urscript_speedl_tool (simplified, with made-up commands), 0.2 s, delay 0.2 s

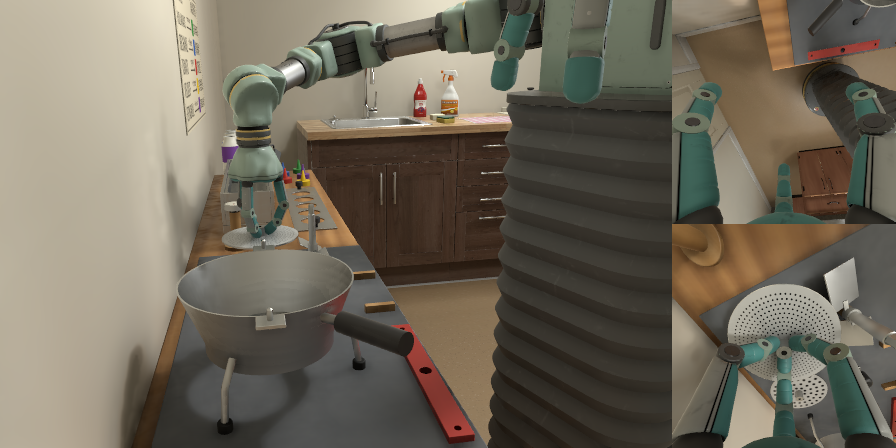R -146 279 942, 0 100 0, 70 0 -72, 12, tips 0 -14 147, 13 7 146, -12 7 147. L 168 9 356, 0 100 0, -48 0 88, 142, tips 0 82 147, 71 -41 147, -71 -41 147. Base. Camera 362, -1 28 96, 100 3 0

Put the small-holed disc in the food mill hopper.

right: speedl(in_tool([-0.167, 0.199, -0.085, 0.00, 0.03, -0.63]), a=5)
right: rq_move(255)
right: set_thumb([0.000, 0.001, -0.005])
right: set_index([0.000, 0.000, 0.000])
right: set_middle([-0.001, -0.002, -0.005])
left: speedl(in_tool([0.000, 0.000, 0.000, 0.00, 0.00, 0.00]), a=5)
left: rq_move(0)
left: set_thumb([0.000, 0.000, 0.000])
left: set_index([0.000, 0.000, 0.000])
left: set_middle([0.000, 0.000, 0.000])
set_base([0.000, 0.000, 0.00])
